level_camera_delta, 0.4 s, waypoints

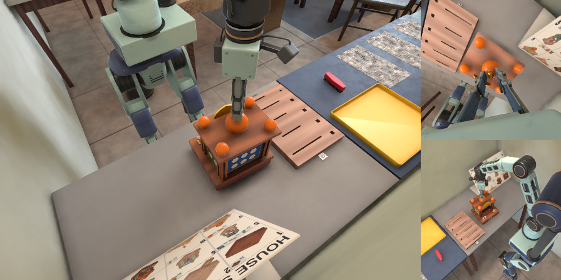R 51 400 378, 1 100 0, -22 0 -98, 27. Base. Camera 629, -3 81 58, 100 4 0

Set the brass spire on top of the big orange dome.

R500484500500500501540 B500500500
